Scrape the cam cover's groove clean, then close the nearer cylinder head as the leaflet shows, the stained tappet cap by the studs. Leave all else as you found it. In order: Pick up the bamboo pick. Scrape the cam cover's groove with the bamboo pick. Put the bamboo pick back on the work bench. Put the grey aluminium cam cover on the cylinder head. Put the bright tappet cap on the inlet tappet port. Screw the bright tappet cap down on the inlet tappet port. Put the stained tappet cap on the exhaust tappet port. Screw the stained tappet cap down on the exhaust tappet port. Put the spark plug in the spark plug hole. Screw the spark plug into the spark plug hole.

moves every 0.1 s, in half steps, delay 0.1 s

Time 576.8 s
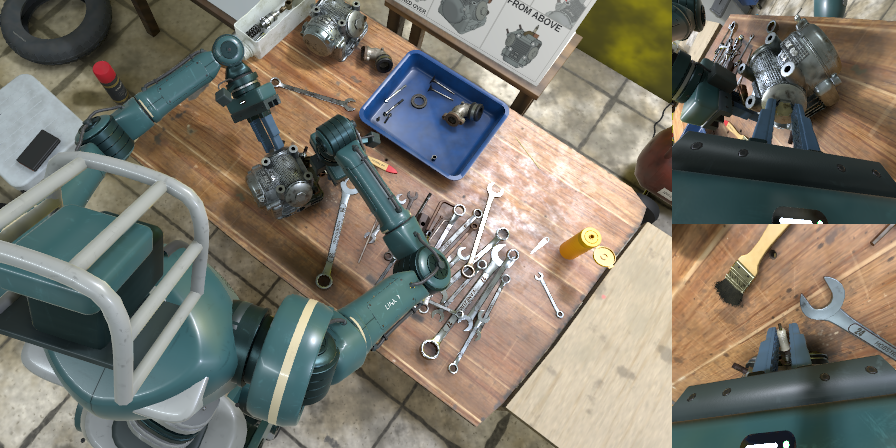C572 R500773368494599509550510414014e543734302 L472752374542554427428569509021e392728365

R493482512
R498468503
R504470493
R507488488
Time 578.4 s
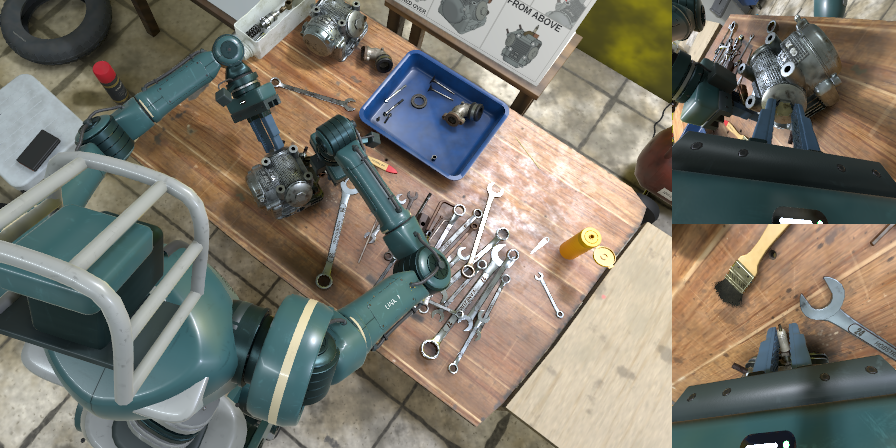C572 R500773368494599509550511414015e543734302 L472752374542554427428569509021e392728365

R493482512
R498468503
R504472493
R507490488
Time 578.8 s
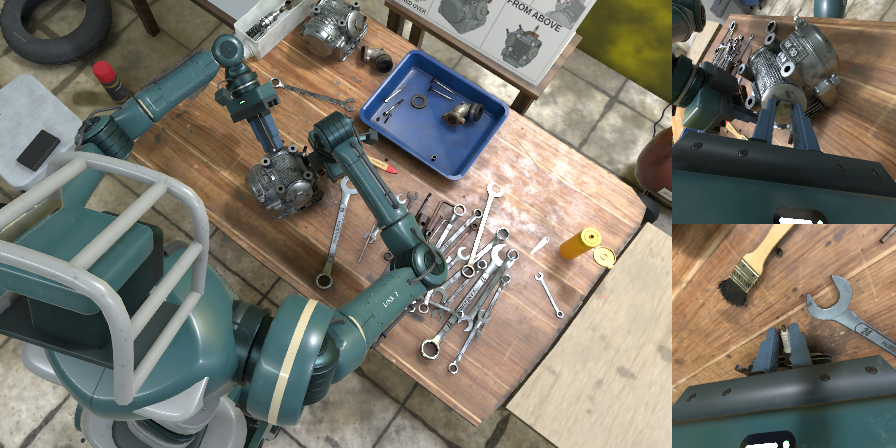C572 R500771369495600508550509414015e542733304 L472752374542554427428568509022e392728365

R506514490
R501530498
R495524509
R491506516
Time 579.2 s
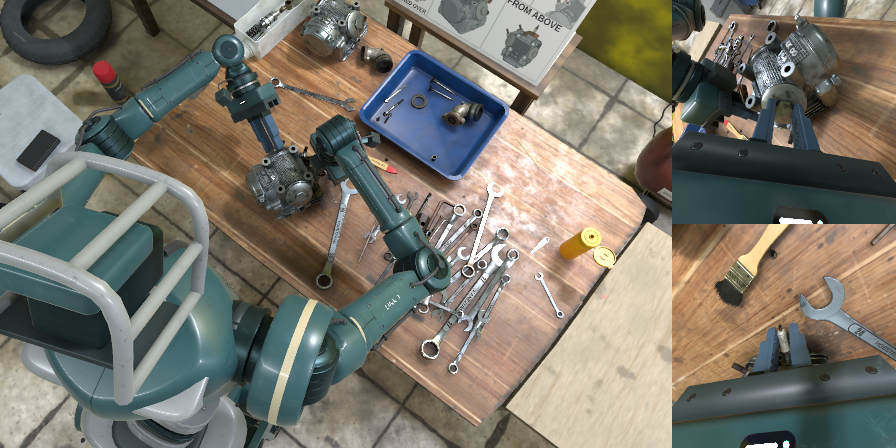C572 R500773368494599509550510414015e543734302 L472752374542554427428569509021e392728365

R493482512
R497466505
R499470502
hold
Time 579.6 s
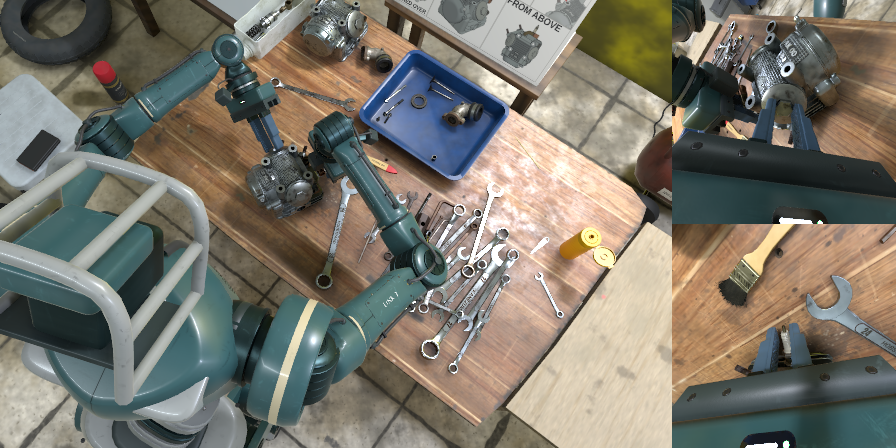C572 R500771369495600508550509414015e542733304 L472752374542554427428568509022e392728365

R498494503
hold
hold
hold
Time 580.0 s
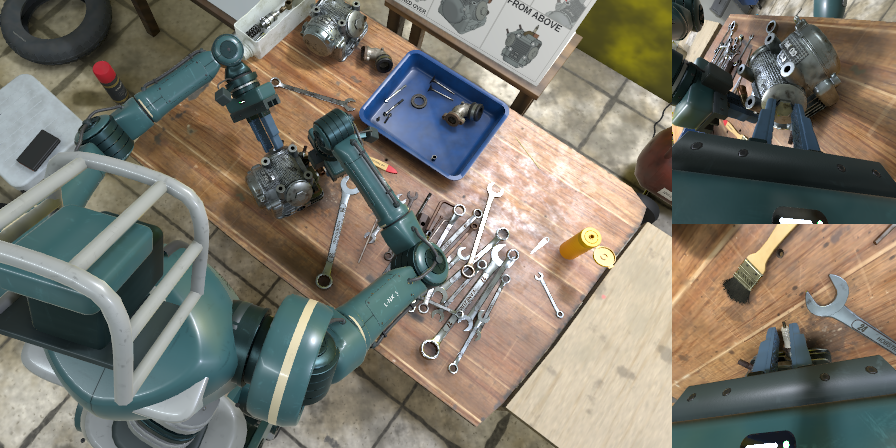C572 R499770369495600508550509414015e542733304 L472752374542554427428568509022e392728365

R503498495
R507502488
R506518490
R501530498
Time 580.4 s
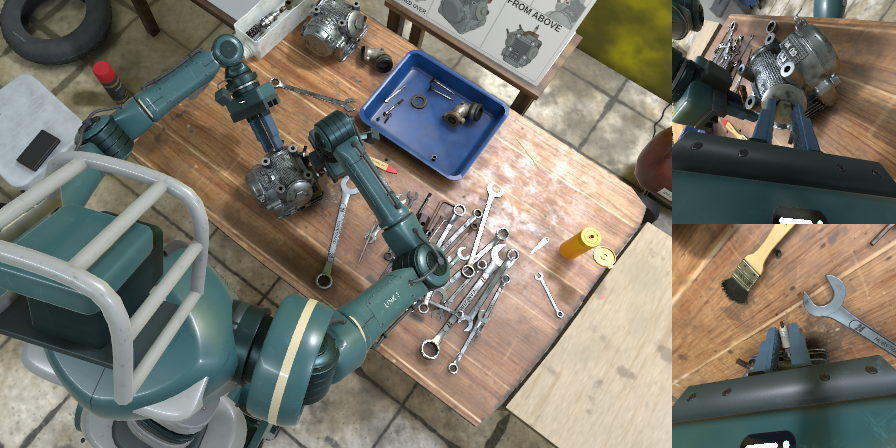C572 R500770368495599509550510414014e543733303 L472752374542554427428568509022e392728365

R495524509
R491504516
R494482510
R498468503
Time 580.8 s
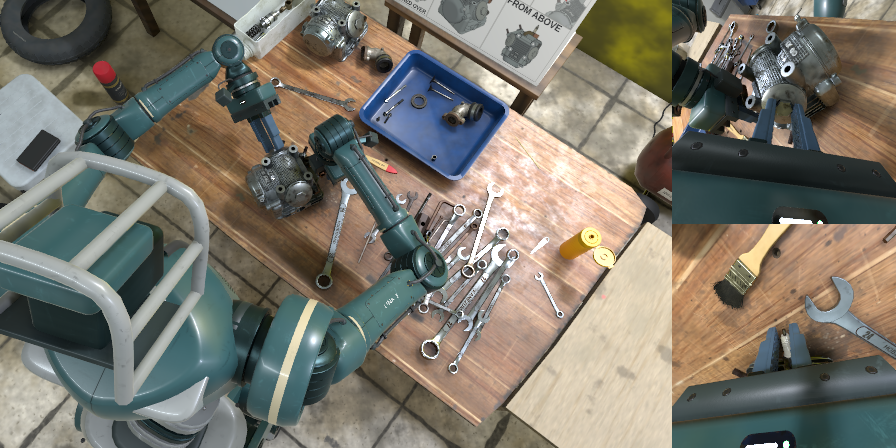C572 R500774369495600508550510414015e542734303 L472752374542554427428568509021e392728365

R503472495
R507490488
R506514490
R501528498
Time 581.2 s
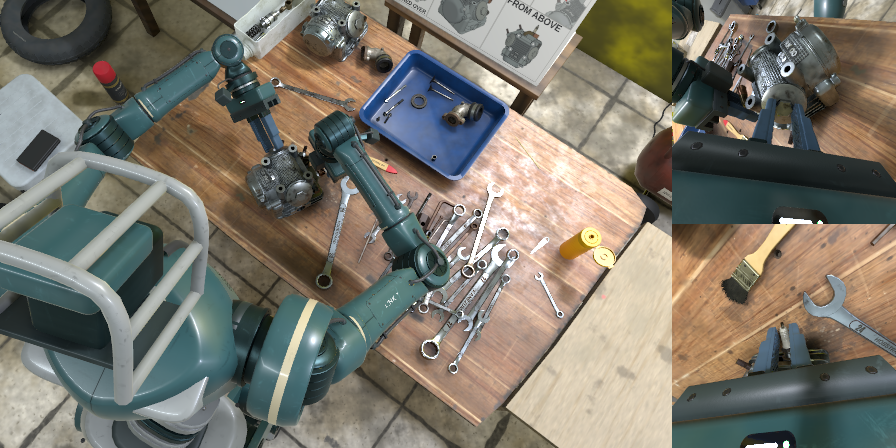C572 R500770368495599509550510414014e543733303 L472752374542554427428568509022e392728365

R495524509
R491506516
R494482510
R498466503
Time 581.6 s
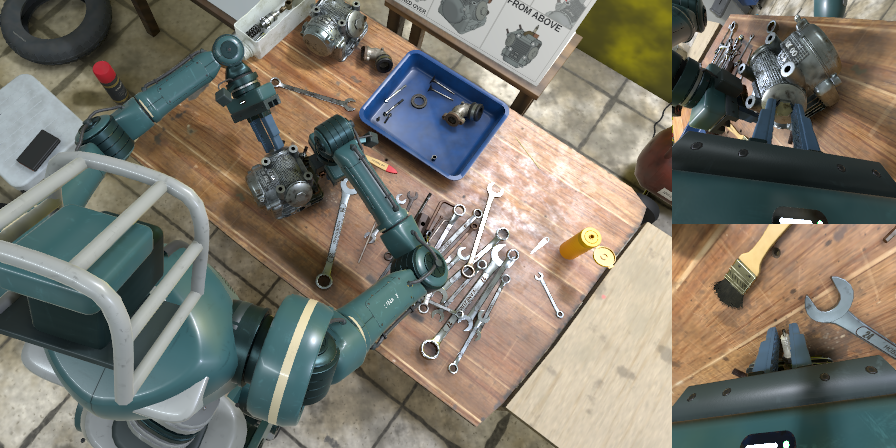C572 R500774369495600508550510414015e542734303 L472752374542554427428569509021e392728365

R504472493e504498497
R507490488
R506516490
R503528499
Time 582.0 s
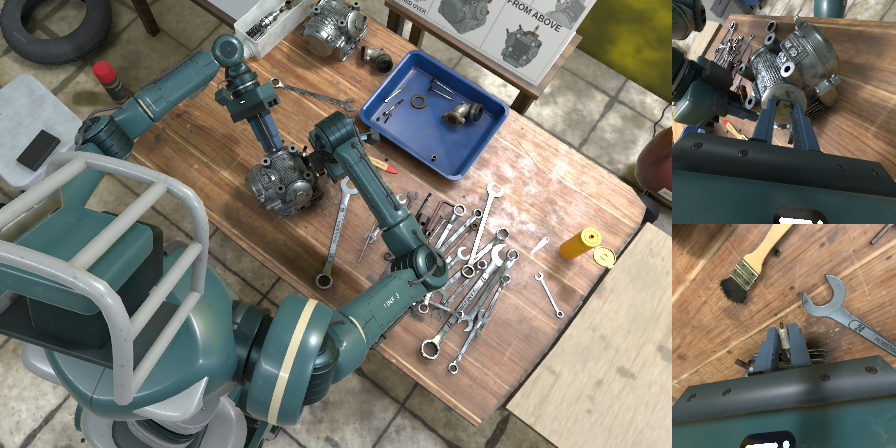C572 R500770368494599508550510414015e542734303 L472752374542554427428568509022e392728365

R495524509
R491506516
R494482510
R498466503
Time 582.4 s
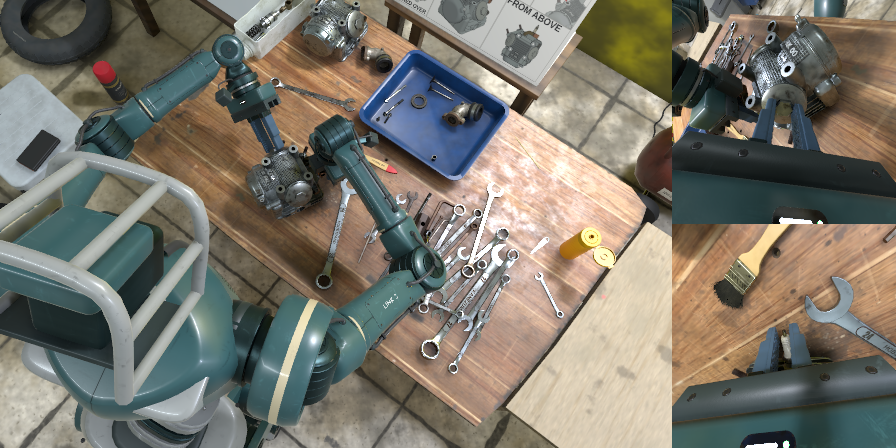C572 R500774369495600508550510414015e541735303 L472752374542554427428569509021e392728365

R503472495
R507490488
R506514490
R501530498
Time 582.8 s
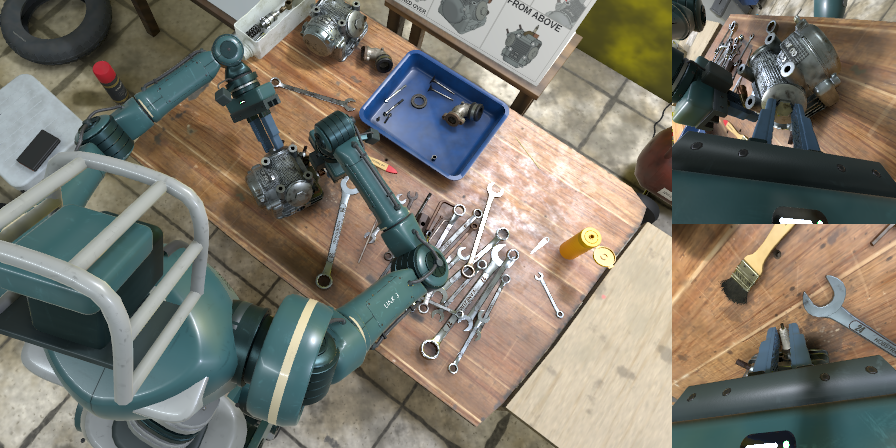C572 R500770368495599509550510414014e542734303 L472752374542554427428568509021e392728365

R495524509
R491506516
R494480510
R498466503
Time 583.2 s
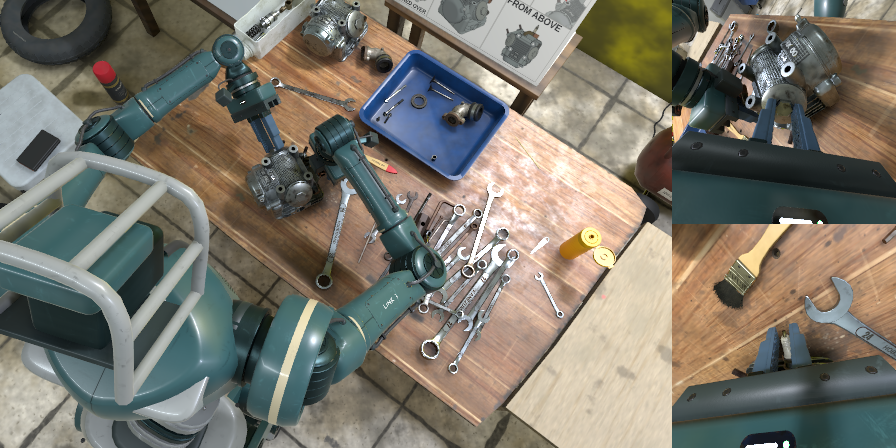C572 R500774369495600508550510414015e541735303 L472752374542554427428568509021e392728365

R501474494
R507492488
R506514490
R501528498
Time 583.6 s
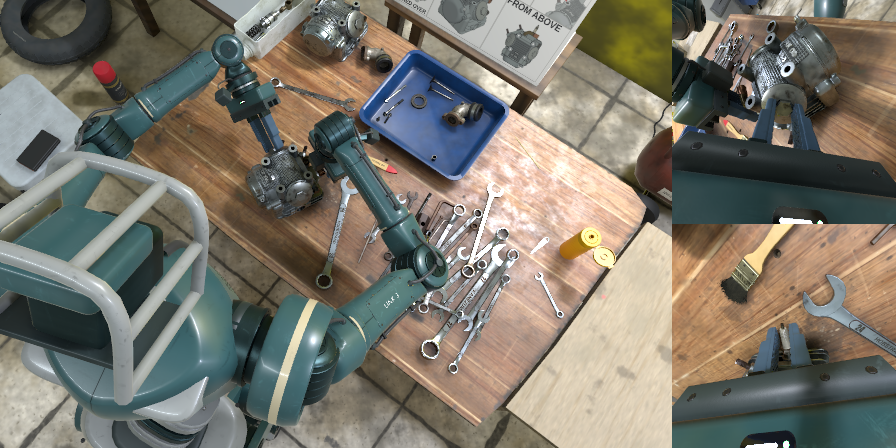C572 R500770368495599509550510414014e542734303 L472752374542554427428568509021e392728365

R495524509
R491506516
R494482510
R498468503
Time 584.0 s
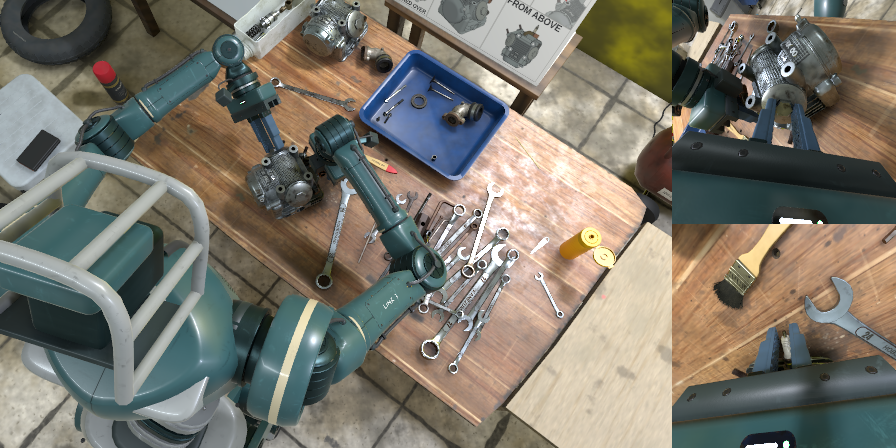C572 R500774369495600508550510414015e541735303 L472752374542554427428568509021e392728365

R503472495
R507490488
R506514490
R501530498
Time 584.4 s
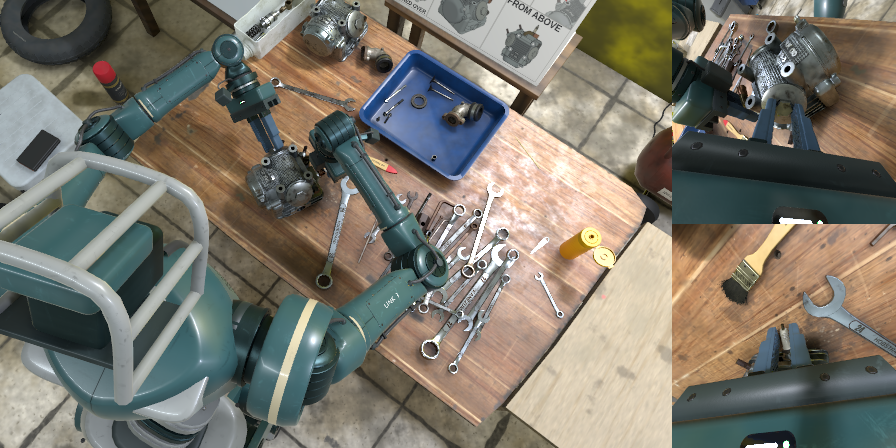C572 R500770368495599509550510414014e543734303 L472752374542554427428568509021e392728365

R495524509
R489506515
R494482510
R497468505
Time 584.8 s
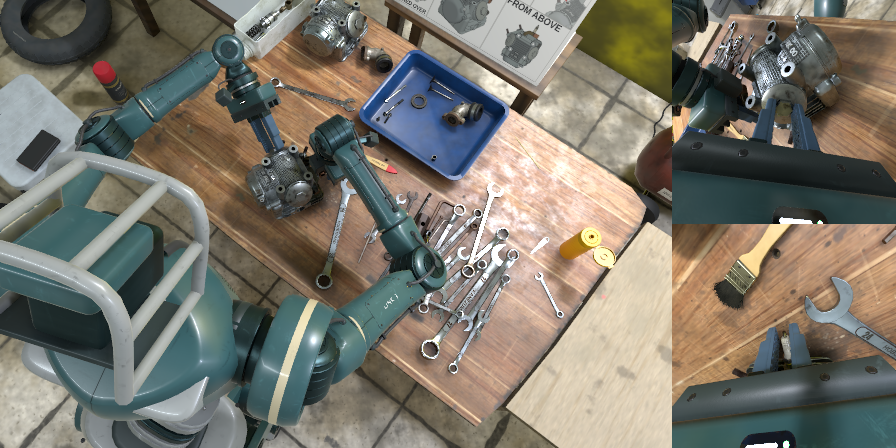C572 R500774369495600508550510414015e541735303 L472752374542554427428569509021e392728365

R498470503
R496484503
hold
hold
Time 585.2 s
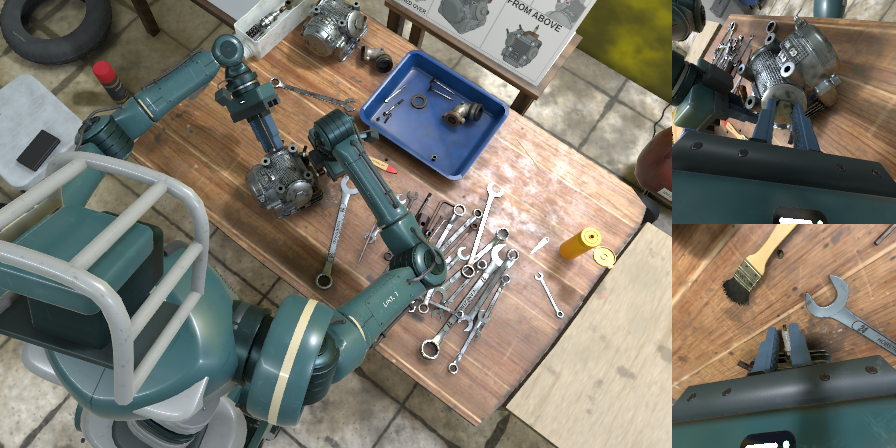C572 R500770369495600508550509414015e542733304 L472752374542554427428568509022e392728365

R503496495
R507500488
R506516490
R501530498
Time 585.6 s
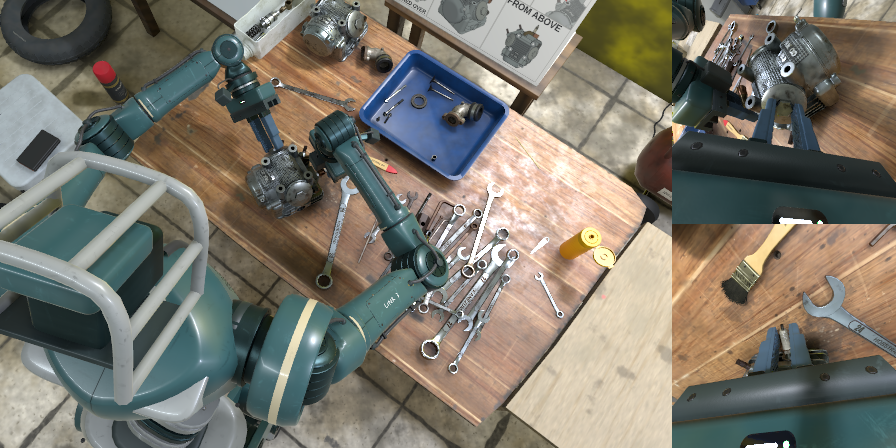C572 R500770368495599508550510414014e543733303 L472752374542554427428568509022e392728365

R495524509
R489506515
R494482510
R498468503
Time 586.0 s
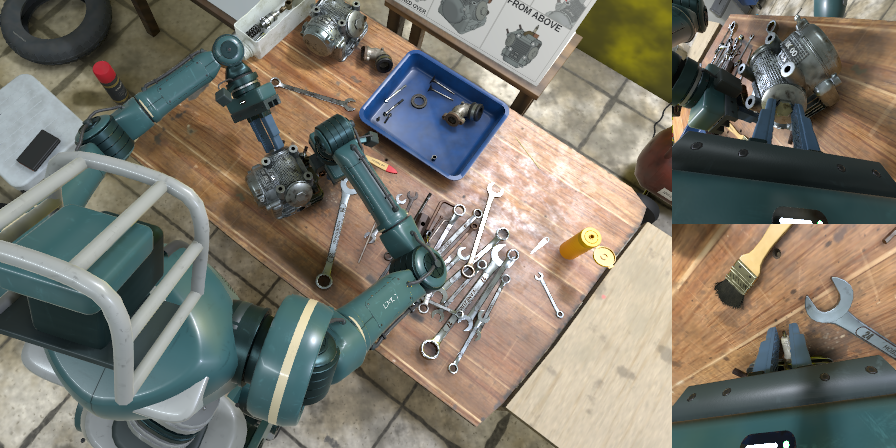C572 R500774369495600508550510414015e541735303 L472752374542554427428569509021e392728365

R503472495
R505490487
R506514490
R501530498
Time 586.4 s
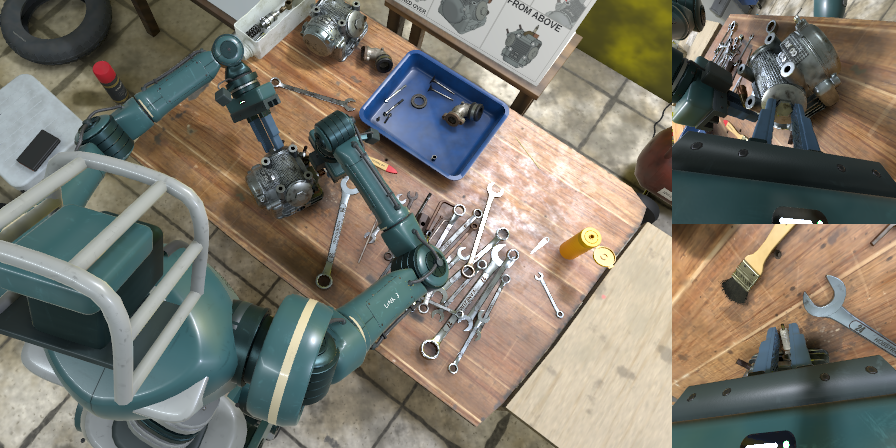C572 R500770368495599509550510414014e542734303 L472752374542554427428568509022e392728365

R495524509
R492506514
R494482510
R498468503
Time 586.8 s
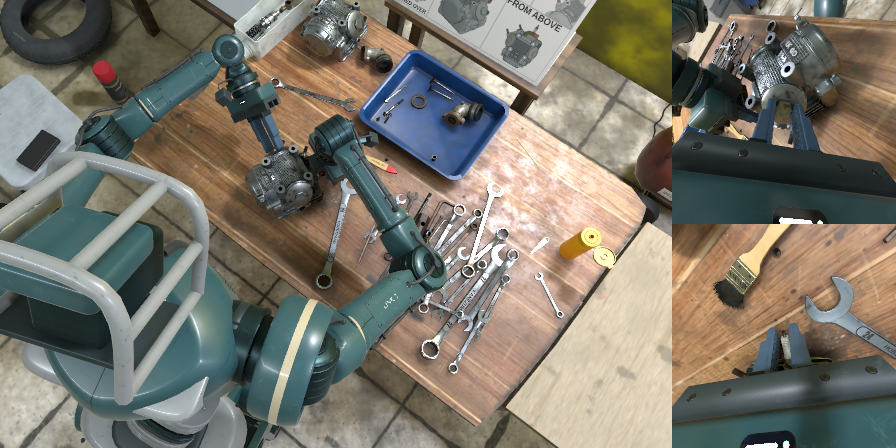C572 R500774369495600508550510414015e541735303 L472752374542554427428569509021e392728365

R503472495
R507488488
R506514490
R501530498
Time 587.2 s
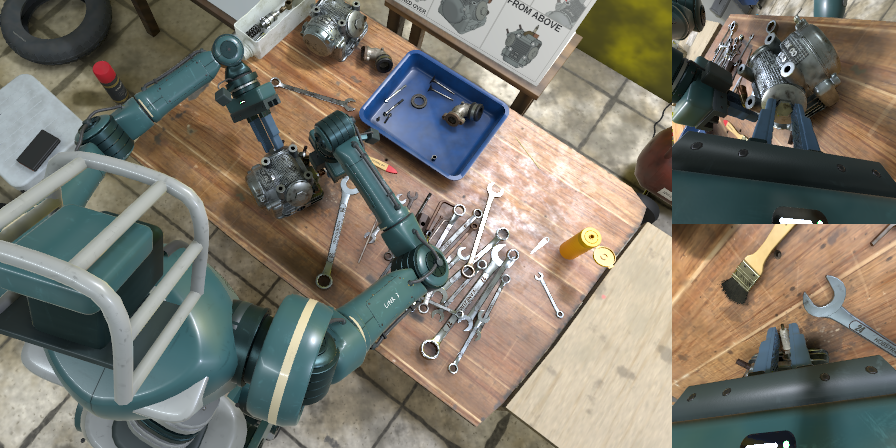C572 R500770368495599509550510414014e543733303 L472752374542554427428568509022e392728365

R495524509
R489506515
R494482510
R498468503
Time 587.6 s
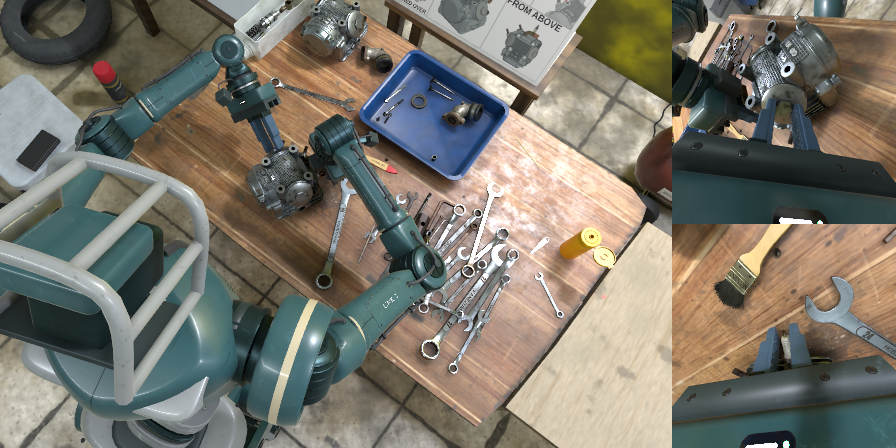C572 R500774369495600508550510414015e541735303 L472752374542554427428569509021e392728365

R499472502
hold
R498492503
hold
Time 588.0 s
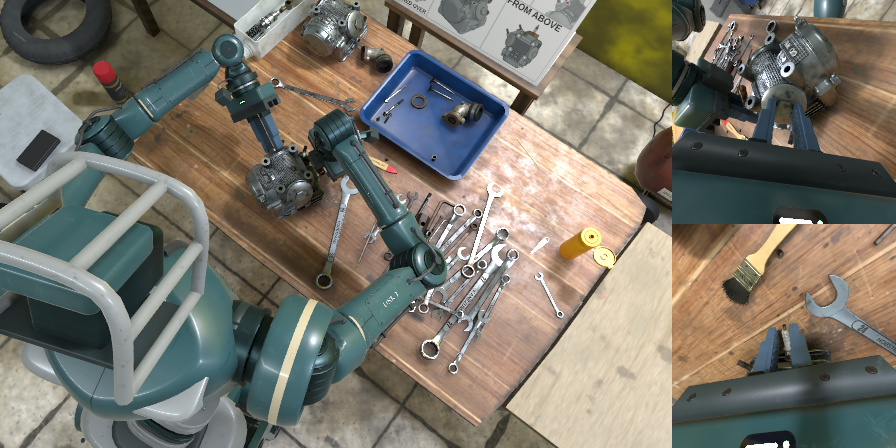C572 R500770369495600508550509414015e542733304 L472752374542554427428568509022e392728365

R496496503505500503503
R498502499523500513500
R503506495540500523500
R503504495548500529500
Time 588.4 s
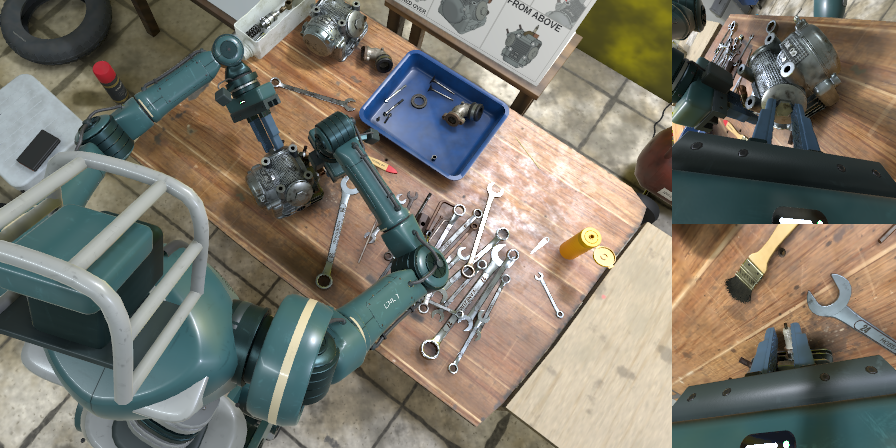C572 R499770370491599515549517415018e543734301 L472752374542554427428568509022e392728365

R501500498550498530500
R499498502551498528500
R499498502549500527500
R500496500531500518500
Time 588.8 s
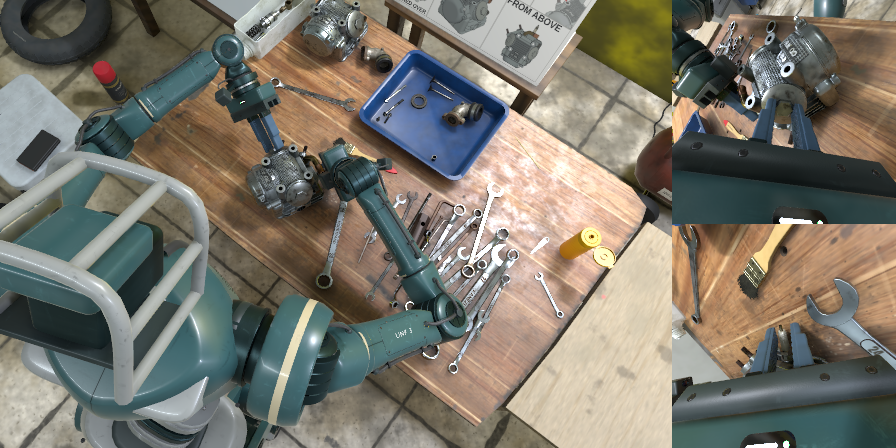C572 R500771369472583548542556428018e551740279 L472752374542554427428568509022e392728365

hold
hold
hold
R500500500499500502482
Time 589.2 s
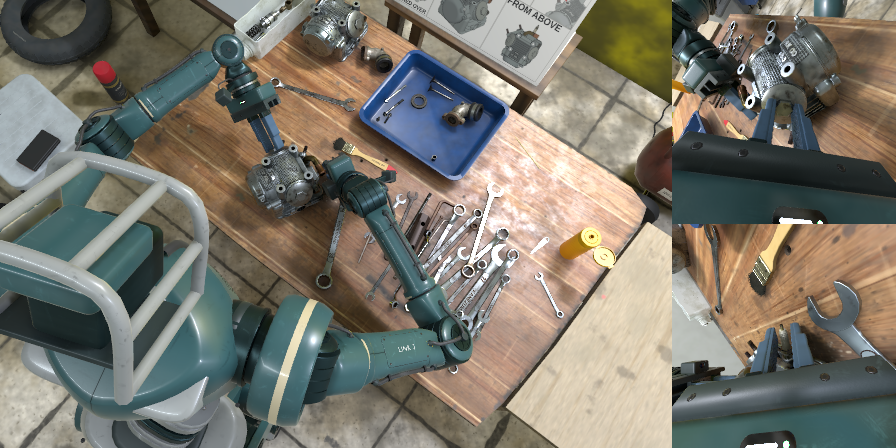C572 R500770369466573559537568437018e553741271 L472752374542554427428568509022e392728365

hold
R500500500
hold
hold
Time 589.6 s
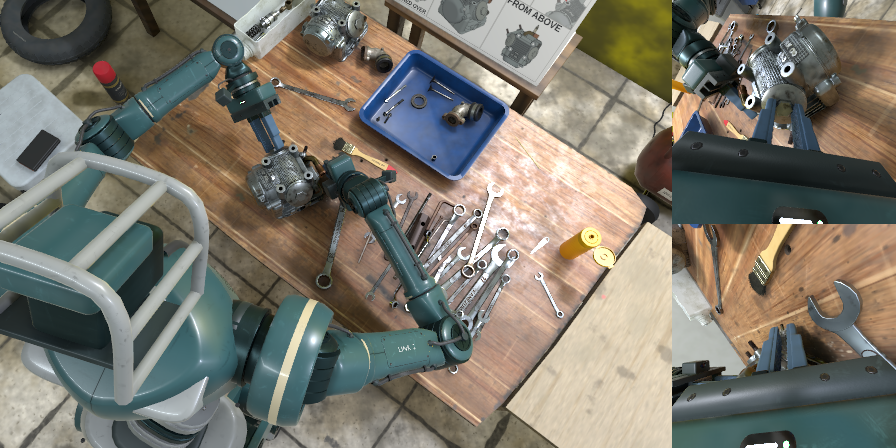C572 R500770369465573559536568436009e553741271 L472752374542554427428568509022e392728365

hold
R500502500497500496500
R500502500485500489500
R501504498473500483500
R501504498468500480500
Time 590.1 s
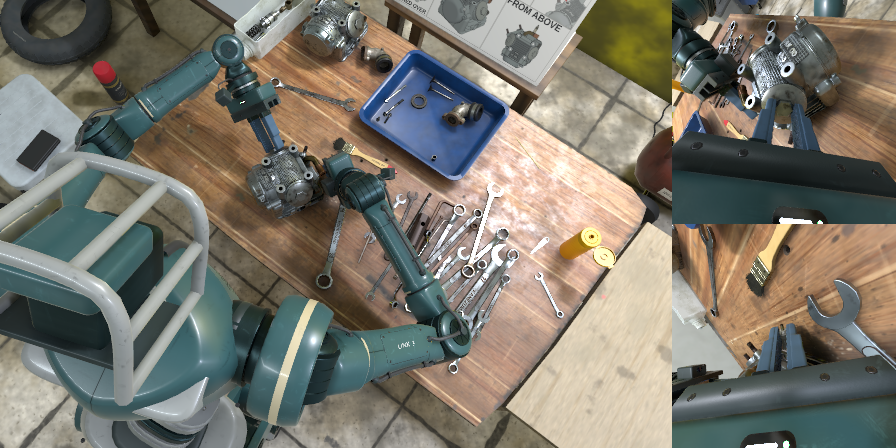C572 R500770369469579553539562431008e552740274 L472752374542554427428569509022e392728365

R501504498466498479500
R501504498466498479500
R501504498466500479500
R501502498466500479500
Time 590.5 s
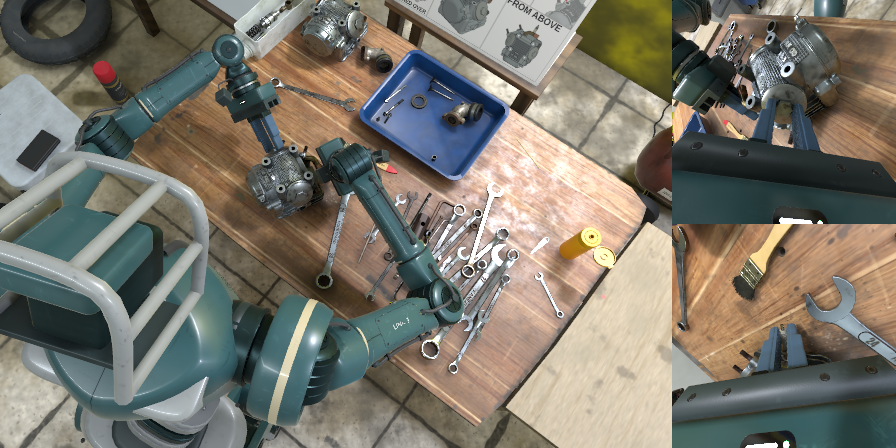C572 R500770369481593531546537419009e549738288 L472752374542554427428569509022e392728365

R501502498466498479500
R501502498468498480500
R501500498470498481500
R502500501482498487500
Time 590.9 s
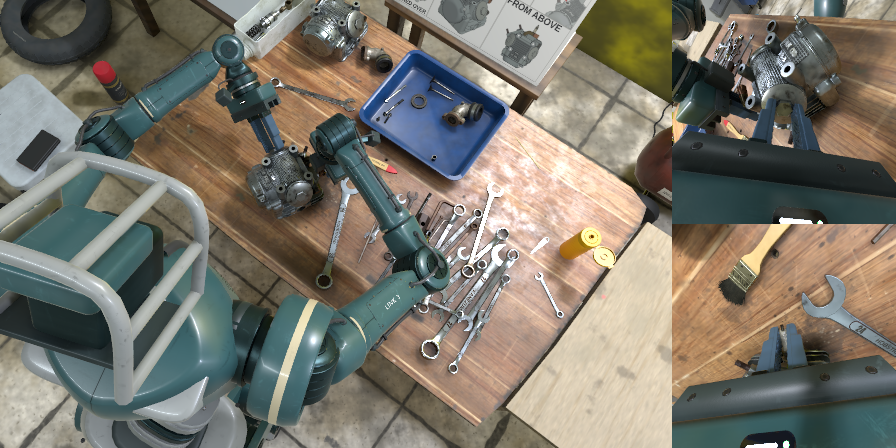C572 R500771368495600506549508413009e543734302 L472752374542554427428569509022e392728365

hold
hold
R502500501502498501531 L501500498501502498529
hold
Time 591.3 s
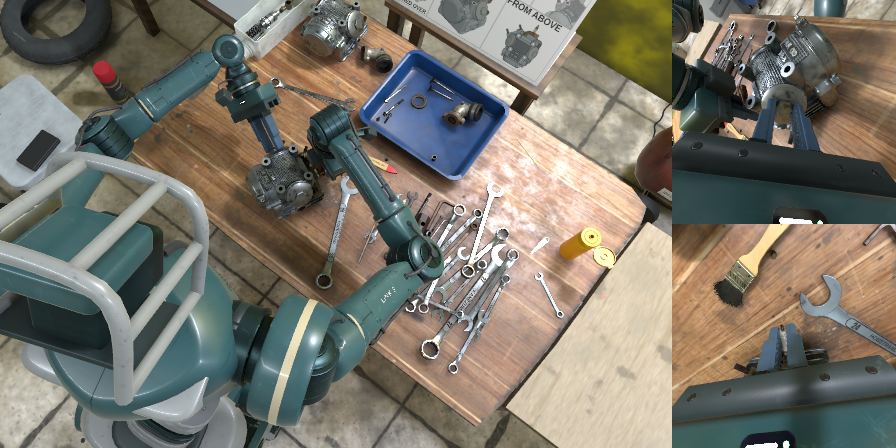C572 R500771368499600501549501413009e540732306 L472752374542554427428569509022e392728365

hold
hold
hold
hold
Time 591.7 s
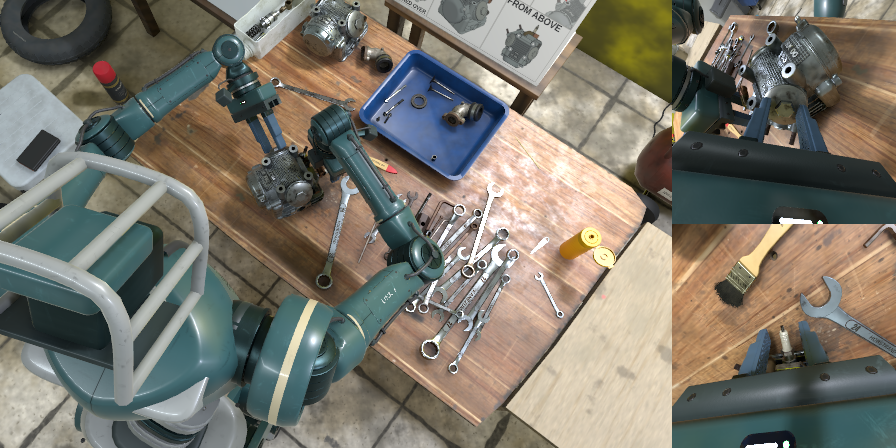C572 R500771368499600501550502413040e540732306 L472752374542554427428569510038e392728365

hold
hold
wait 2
R500494500e504488505 L498498503
R503464502e518458513 L487484520
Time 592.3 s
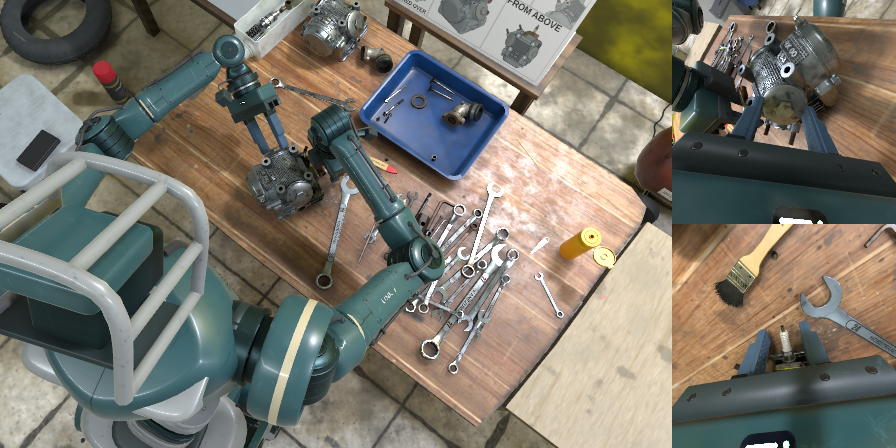C572 R500771368498600501550502413040e540732306 L472752374542554427428569510051e392728364

R507432504e529428518 L477470537
R507414504e529412521 L475460545
R505412503e525410516 L477454540
R503412502e518416513 L481446533
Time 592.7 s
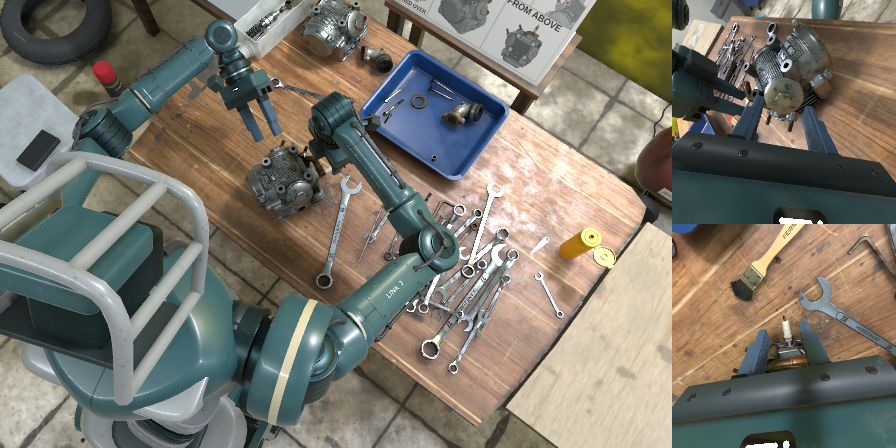C572 R501759369499600501550502414040e545719309 L468747380542554427428569510051e392723367

R504412500e509426512 L484442528
R506414501498500499500e506422510 L486440524
R505420503e507416504 L490444522
R501448503e504442500 L492464514
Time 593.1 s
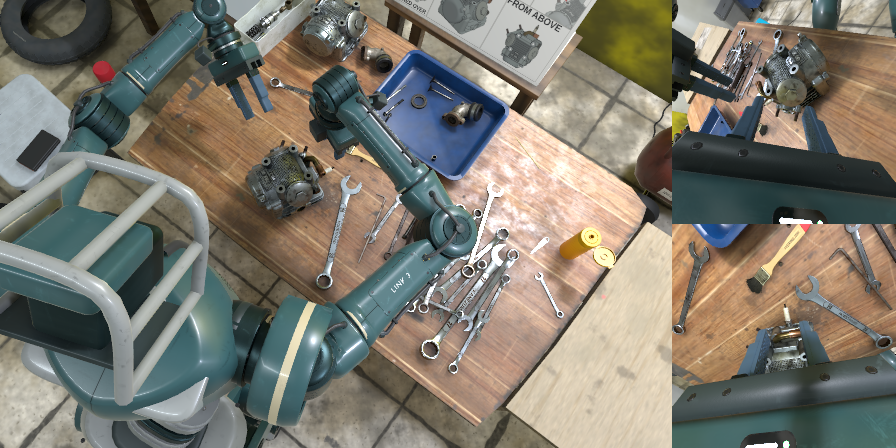C572 R502740369499600501550501414040e548702312 L464735387542554427428569510051e394715369

Re501482498 L497488505
hold
hold
hold
